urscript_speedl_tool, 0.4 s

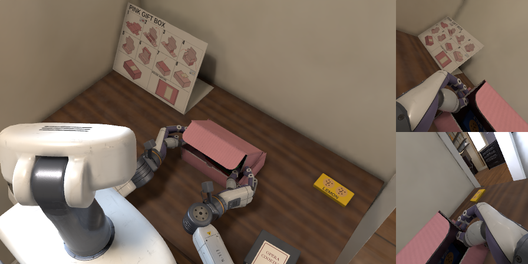R 125 1003 627, 18 26 95, 98 0 -18, 8, tips 14 33 124, 25 57 126, 6 56 125, -10 43 56, -22 42 51. L -40 1003 767, 91 25 32, 34 -1 -94, 4, tips 15 -37 125, 25 -56 126, 6 -55 125, -10 -43 57, -22 -41 51. Base. Camera 1866, -1 79 61, 100 1 0

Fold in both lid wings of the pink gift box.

speedl(in_tool([-0.002, -0.004, -0.007, 0.00, 0.00, 0.00]), a=5) # right
rq_move(203) # right
set_thumb([0.001, 0.001, 0.000]) # right
set_index([-0.003, 0.006, -0.002]) # right
set_middle([0.000, 0.008, 0.000]) # right
set_ring([0.001, -0.004, 0.016]) # right
set_little([0.001, -0.006, 0.016]) # right
speedl(in_tool([0.000, 0.000, 0.000, 0.00, 0.00, 0.00]), a=5) # left
rq_move(255) # left
set_thumb([-0.001, 0.002, 0.001]) # left
set_index([0.000, 0.000, 0.000]) # left
set_middle([-0.002, -0.003, 0.003]) # left
set_ring([0.000, 0.001, 0.006]) # left
set_little([-0.001, 0.000, 0.003]) # left
set_base([0.000, 0.000, 0.000])
